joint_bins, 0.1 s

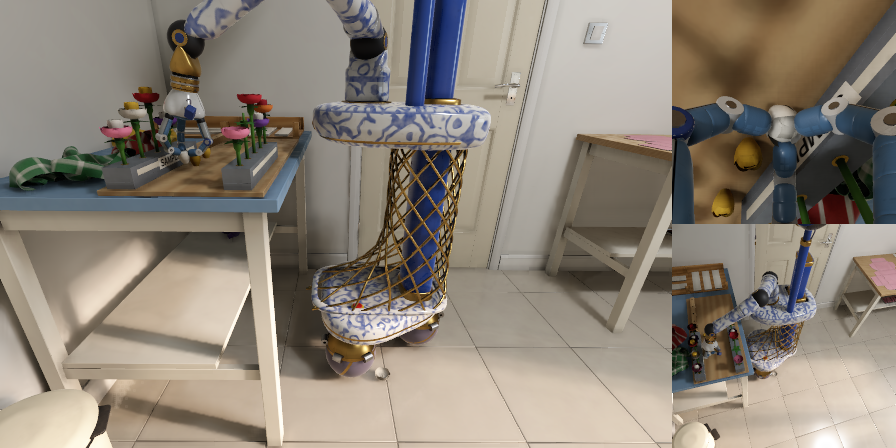R joints -68 63 -50 88 55 45 1, 533 311 855, 19 0 -98, 98 -1 19, 20, tips 0 -19 132, 15 8 132, -15 9 133. Torso joints 574. Base. Camera 167 1120 1015, -1 -92 -39, -100 1 1

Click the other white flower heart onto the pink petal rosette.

118 121 121 133 125 133 132 8 128 128 128 128 128 128 128 128 128 128 128 128 128
